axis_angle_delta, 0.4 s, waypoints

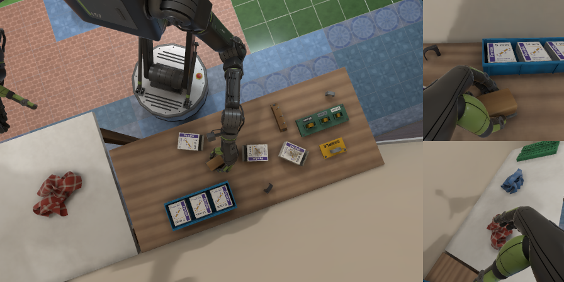R 470 -138 326, 52 69 -50, 74 -66 -13, 96, tips 15 -12 123, 21 106 124, 4 106 125, -13 107 122, -28 104 102. L 444 439 23, 44 -40 -80, -66 -75 1, 34, tips 15 -21 124, 24 -71 125, 6 -71 125, -10 -40 63, -21 -39 58. Base. Camera 430 421 974, -7 -2 -100, -27 96 0

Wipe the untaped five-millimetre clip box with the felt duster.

right position: 0.0 0.0 0.0
left position: -0.3 0.5 6.1; rotation: 0.10 -0.17 0.98 0.9; gripper: 1.9; thumb: 0.2 -2.8 -0.8; index: -0.2 1.6 -0.4; middle: 0.0 1.5 -0.5; ring: 0.0 0.0 -0.5; little: 0.1 0.0 -0.3
base: 0.0 0.0 0.0
